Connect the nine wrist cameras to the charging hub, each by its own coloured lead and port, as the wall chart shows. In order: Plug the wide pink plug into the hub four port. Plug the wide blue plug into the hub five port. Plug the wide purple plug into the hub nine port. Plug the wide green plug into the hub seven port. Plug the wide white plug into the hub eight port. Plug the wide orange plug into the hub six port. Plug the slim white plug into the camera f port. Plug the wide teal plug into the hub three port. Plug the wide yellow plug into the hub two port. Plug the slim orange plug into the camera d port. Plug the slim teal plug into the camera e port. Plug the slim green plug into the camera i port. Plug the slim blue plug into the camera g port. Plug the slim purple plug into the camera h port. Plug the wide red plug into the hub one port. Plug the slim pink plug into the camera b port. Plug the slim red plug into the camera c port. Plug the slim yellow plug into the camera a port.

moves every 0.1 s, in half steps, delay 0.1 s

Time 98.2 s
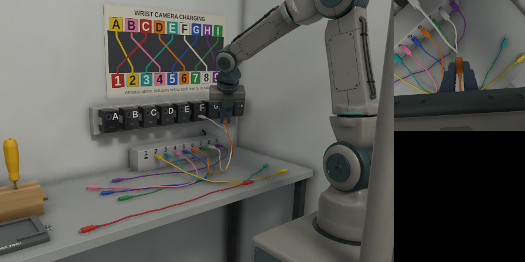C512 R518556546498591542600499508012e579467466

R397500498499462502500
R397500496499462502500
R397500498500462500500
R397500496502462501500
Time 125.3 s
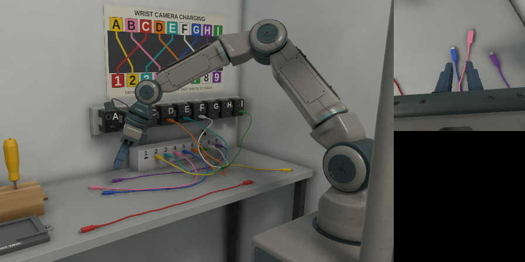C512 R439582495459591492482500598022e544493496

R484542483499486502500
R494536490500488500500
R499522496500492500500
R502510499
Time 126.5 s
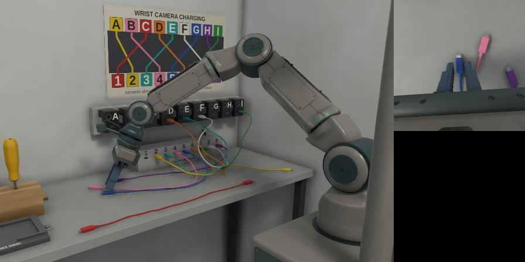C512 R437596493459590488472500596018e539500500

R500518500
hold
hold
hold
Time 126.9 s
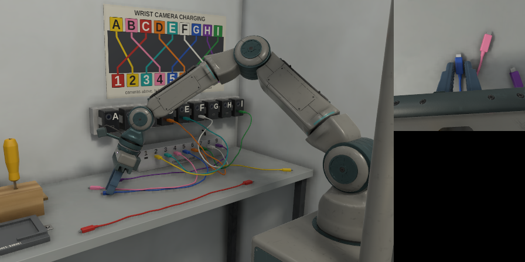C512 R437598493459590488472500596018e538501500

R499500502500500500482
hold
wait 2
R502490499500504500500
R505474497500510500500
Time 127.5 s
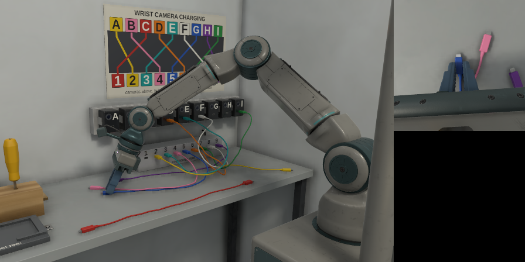C512 R437598493459590488472500596012e538501500

R521456493500516500500
R550448493500520500500
R576448495500522500500
R595454494501520498500
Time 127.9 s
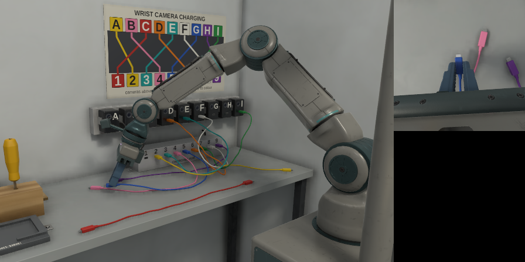C512 R444589492457590493484500599012e547489493

R602460494501518498500e582432459
R604464492500518500500
R605464497500518500500
R606466499499518498500
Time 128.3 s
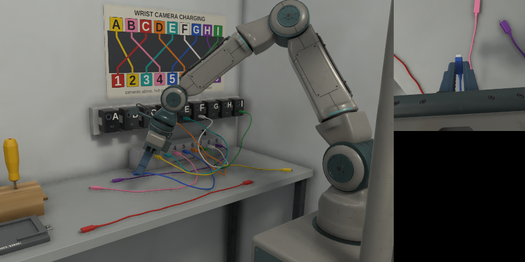C512 R465580491457590500498500600012e565475482

R606468507499518498500
R607472518499518498500
R604478530501518498500
R600486543501518498500e546478413
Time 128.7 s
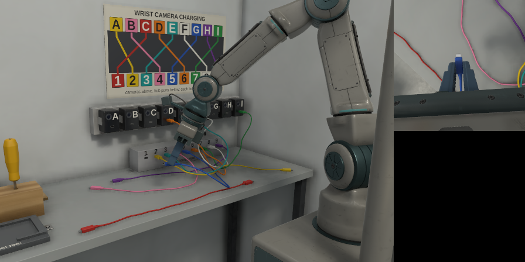C512 R487574493458590505512500599012e581467468

R595490554498518499500e523484411
R591492561498518499500
R588494564500518500500
R587496566500518500500
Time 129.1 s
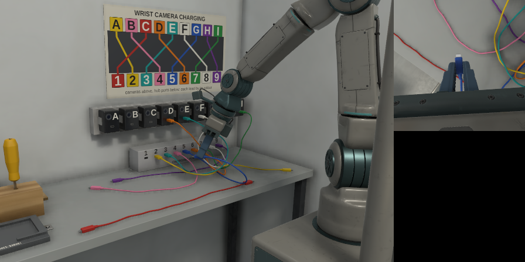C512 R506571505459590511525500597012e584465452

R587496568500518500500
R587496568500518500500
R586496570501518498500
R581494573501518498500
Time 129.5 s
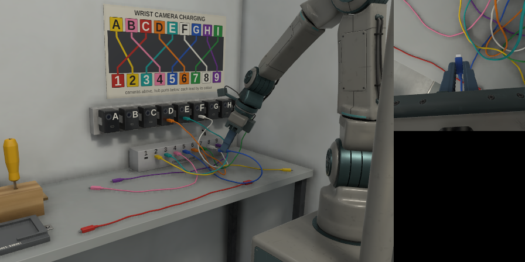C512 R525571519460590516537500593012e585465450

R570490582500520500500
R552484594500522500500
R527478601501522498500
R501474604501522498500
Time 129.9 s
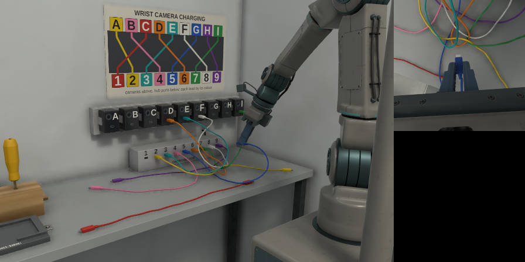C512 R538568538463590521551500586012e589465460

R479470602502520501500
R465468600502518501500e512518580
R458468598502518501500
R456468598502518501500
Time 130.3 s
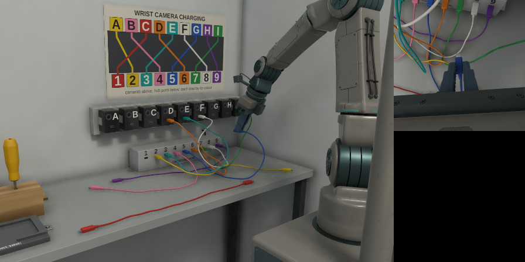C512 R533562559467591526562500578012e592469477

R457468592502518501500
R462472583502516501500
R469480566502514501500
R474492547502516501500
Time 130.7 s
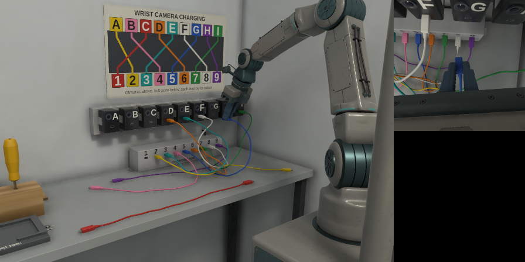C512 R525556578470591530571500570012e587475490

R481500530502516501500
R486502519502514501500
R493502510500508500500
hold
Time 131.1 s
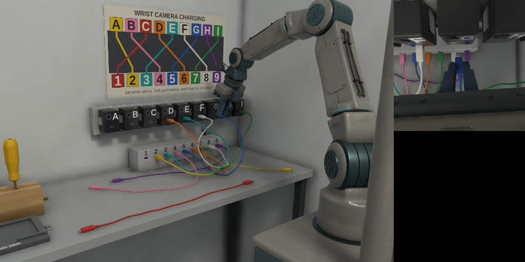C512 R521556584473590534578500562012e583476493

hold
hold
R496500507500504500500
R492500514501506502500
R489502518
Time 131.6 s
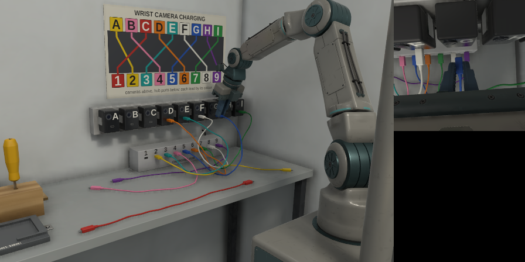C512 R521556585474590534579500561012e582477494

R489500516500502500500
R489498516500502500500
R487500517
R486500519
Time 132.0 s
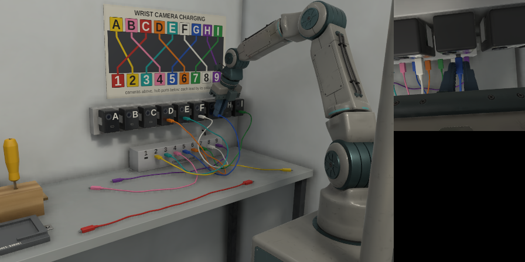C512 R519556587475591534580500559012e581479497

R483500522
R484500518
R487500515
R493500509
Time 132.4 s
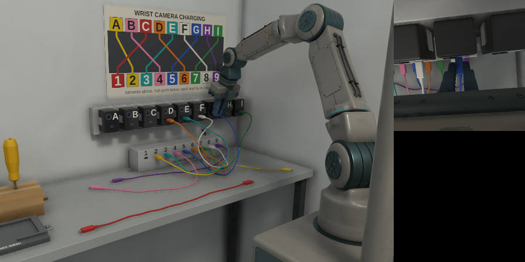C512 R518556588476592532580500559012e580480498

R498500501
R500500500
hold
hold
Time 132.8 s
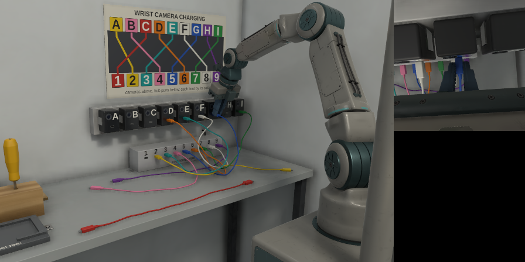C512 R518557588474590534580500559012e581479497

R498500499500500500510
R499500502500500500507
hold
hold
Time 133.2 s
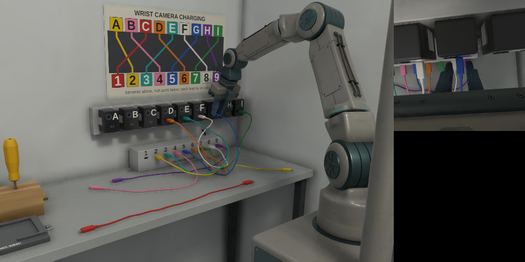C512 R518557588474590534580500559019e581479497

R502496499
R504480493500494500500
R504462485502486501503
R497452460502478501500
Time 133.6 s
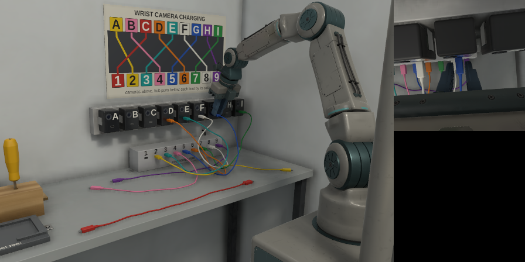C512 R519554587473590534579500562019e582478495

R485456435501472502500
R471472413501468502500
R461490404501468502500
R451502401500468500500
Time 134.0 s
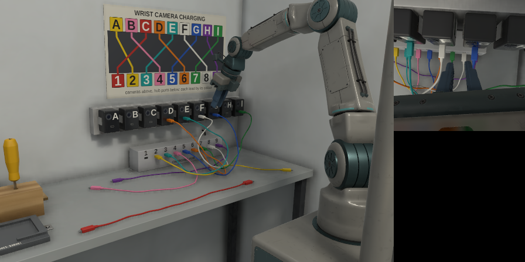C512 R515546573465589529564500576020e586472484

R444506403500468500500
R439512408499466502500
R433516412501466502500e499498489
R427522419501466502500
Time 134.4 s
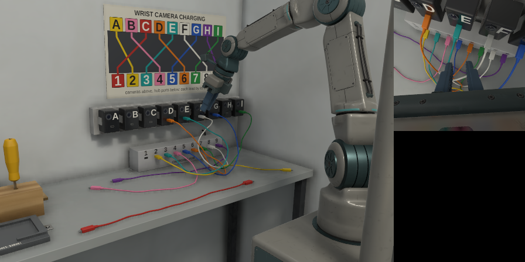C512 R503548553459589521544500590022e585470479

R424526424499466502500
R418530429499466504500
R417532435499466504500
R416534439499466502500
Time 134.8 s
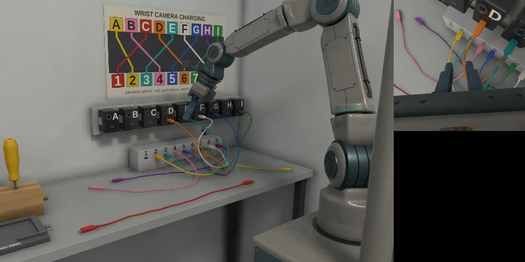C512 R486553537453588510521500598022e581472484

R413536442501466502500
R411542448501468504500
R412546452499470504500
R410550458499470504500
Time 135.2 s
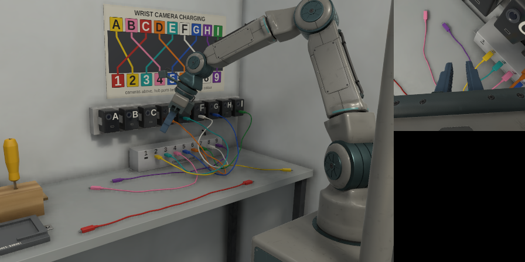C512 R468562525450587499498500600022e571479494

R409552462499470502500
R412554465499470502500
R418554468499472504500
R436554478501476504500
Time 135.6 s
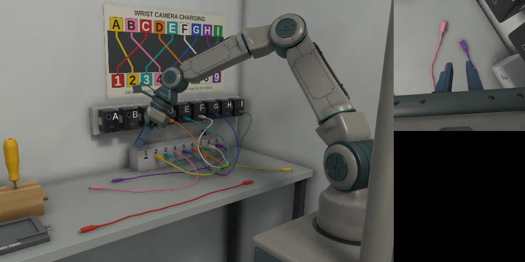C512 R449573517450586487476500597022e557492505

R458552486501480502500
R477552493499484502500
R488550497499486502500
R496542501499488502500
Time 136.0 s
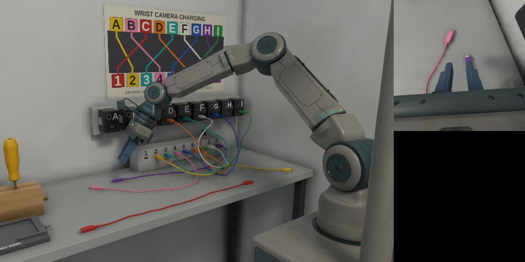C512 R441584514451585480462500593022e550502510

R498530499499492502500
R499516502500496500500
R500506500
hold
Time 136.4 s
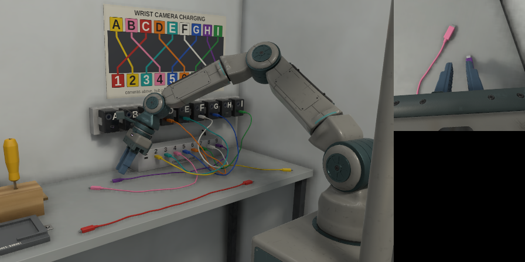C512 R440590514452585478457500590022e549505513

hold
R498504506506496500500
R495508511513492499500
R489514516520488497500
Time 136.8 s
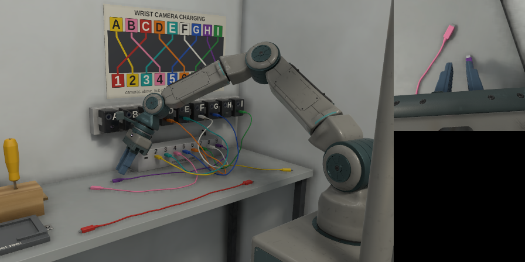C512 R440591515453586479456497590022e548505512

R486518519524486496500
R489518518521488498500
R492518512517492499500
R496520507
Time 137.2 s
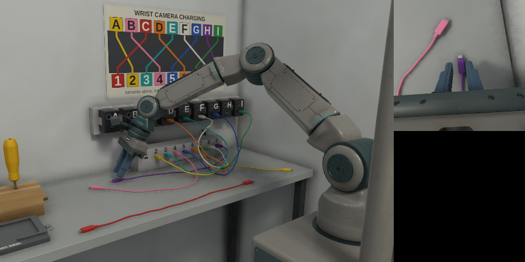C512 R438594518456589488448485584022e543506509

R498520501
hold
R502504501
hold
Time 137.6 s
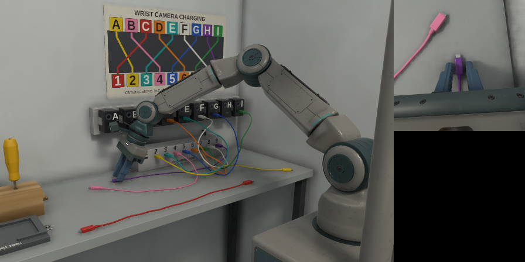C512 R437598519456589490447483583022e542507509

R500500500500500500478
hold
hold
hold
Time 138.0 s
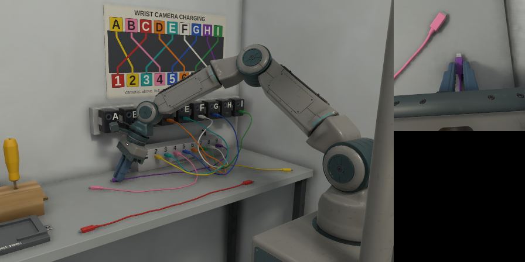C512 R437598519456589490447483583012e542507509

R502490499500504500500
R505474495500510500500
R525460486502516499500
R555456476504522495500
